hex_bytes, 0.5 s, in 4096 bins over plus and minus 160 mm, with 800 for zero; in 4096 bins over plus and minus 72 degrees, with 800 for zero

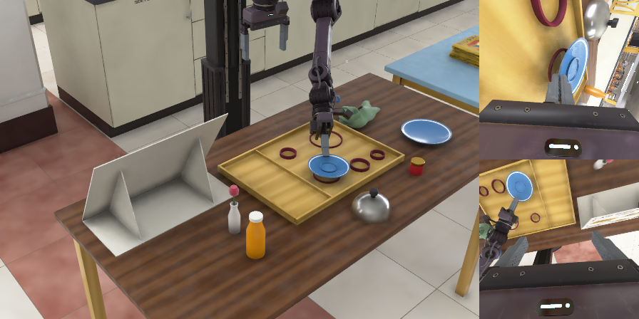R 63 623 1457, 0 100 0, -85 0 -53, 110. L 268 1013 1537, 1 56 -83, 0 -83 -56, 2. Base. Camera 1062, 0 56 83, 100 1 0

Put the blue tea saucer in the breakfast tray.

8008008008008008000007E67C8815803804805FFF800800800
